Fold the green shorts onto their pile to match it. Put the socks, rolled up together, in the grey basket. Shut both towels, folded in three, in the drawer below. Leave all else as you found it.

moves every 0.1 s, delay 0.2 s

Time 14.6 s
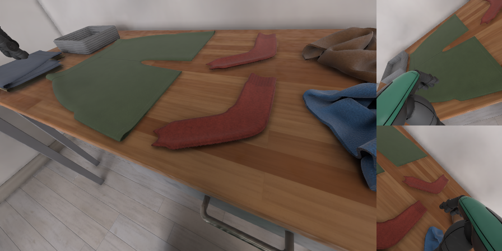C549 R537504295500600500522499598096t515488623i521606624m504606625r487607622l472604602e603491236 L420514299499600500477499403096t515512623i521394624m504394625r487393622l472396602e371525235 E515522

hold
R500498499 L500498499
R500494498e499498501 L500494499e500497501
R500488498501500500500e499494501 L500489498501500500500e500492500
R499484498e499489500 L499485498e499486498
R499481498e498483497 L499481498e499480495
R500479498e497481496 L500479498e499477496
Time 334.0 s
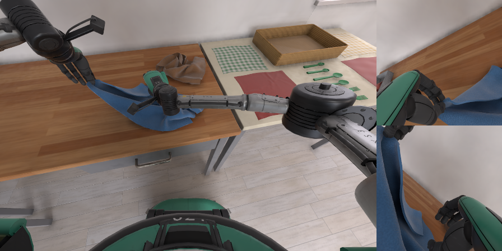C557 R460595359475583550463444574040t515519624i521574625m504574625r487575622l472577610e565555297 L421575344500600501556501417000t514457622i519441625m504442625r487448622l472446609e378527258 E500549

hold
R500499500
hold
hold
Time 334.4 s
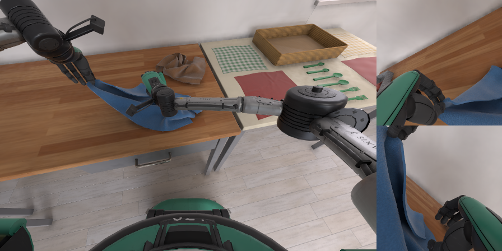C557 R458596359474582551463443573040t515519624i521574625m504574625r487575622l472577610e563556297 L421575344500600501556501417000t514457622i519441625m504442625r487448622l472446609e377527258 E500549

hold
hold
hold
R501499501
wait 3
R498501499
R496502499
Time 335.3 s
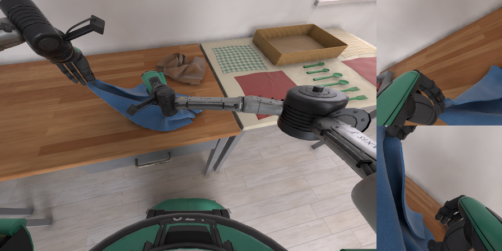C557 R459596360474582551463443573040t515519624i521574625m504574625r487575622l472577610e563556297 L421575344500600501556501417000t514457622i519441625m504442625r487448622l472446609e377527258 E500549

R494503499500499500500
R493504499500498500500
R492506498500498500500
R491507499500498500500
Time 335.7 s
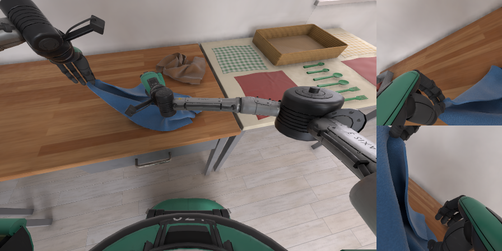C557 R457597359473582551462443573040t515519624i521574625m504574625r487575622l472577610e562557297 L421575344500600501556501417000t514457622i519441625m504442625r487448622l472446609e377527258 E500549

R491507499500497500500e492500500
R492506500500497500500e493499501
R492506500
R493508501500498500500
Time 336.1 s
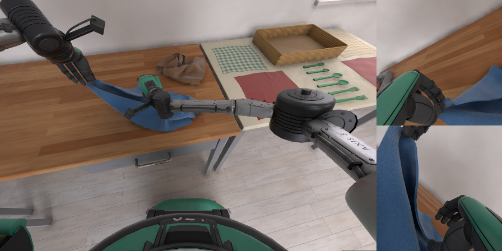C557 R453600359472582550459443571040t515519624i521574625m504574625r487575622l472577610e559558296 L421575344500600501556501417000t514457622i519441625m504442625r487448622l472446609e377527258 E500549

R494507502500497500500
R495507502
R495508503
R496509504
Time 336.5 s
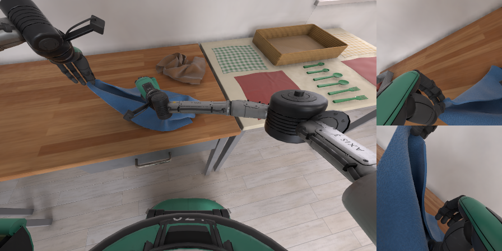C557 R450604360470582549457443570040t515519624i521574625m504574625r487575622l472577610e555559296 L421575344500600501556501417000t514457622i519441625m504442625r487448622l472446609e377527258 E500549

R497507506
R498503507
R499502509
R500501511t500498500
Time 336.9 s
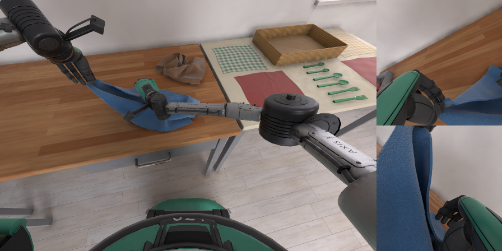C557 R448606362470582549457443570039t515520624i521574625m504574625r487575622l472577610e553560295 L421575344500600501556501417000t514457622i519441625m504442625r487448622l472446609e377527258 E500549

R501501510
R502501510
R502501508t499497500
R502501506
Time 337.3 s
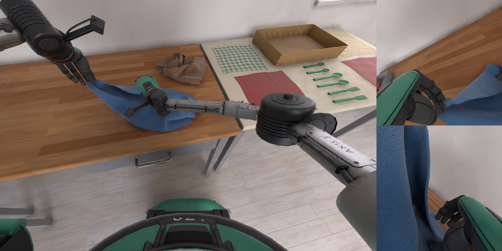C557 R448606366470582548457443570038t516521624i521574625m504574625r487575622l472577610e551560296 L421575344500600501556501417000t514457622i519441625m504442625r487448622l472446609e377527258 E500549

R502501504t499496501e500497501
R501501502
hold
hold
